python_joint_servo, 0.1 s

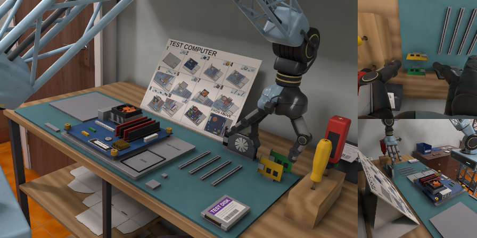R joints 28 39 29 87 -21 59 -96, 792 -107 107, 1 0 -100, -22 97 0, 80, tips 0 -53 176, 30 122 159, 0 50 178, -30 122 159. Torso joints 464. Base. Camera 79 -598 514, 57 73 -39, 80 -59 8
arm.servo_j([0.484, 0.686, 0.508, 1.524, -0.365, 1.021, -1.679])
arm.gripper.move(0.080)
arm.move_thumb(0.000, -0.053, 0.176)
arm.move_index(0.030, 0.122, 0.159)
arm.move_middle(0.000, 0.050, 0.178)
arm.move_ring(-0.030, 0.122, 0.159)
torso.move(0.464)
base.move(0.000, 0.000, 0.000)

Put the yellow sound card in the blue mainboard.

arm.servo_j([0.480, 0.698, 0.502, 1.535, -0.373, 0.998, -1.672])
arm.move_index(0.030, 0.125, 0.157)
arm.move_ring(-0.030, 0.125, 0.157)
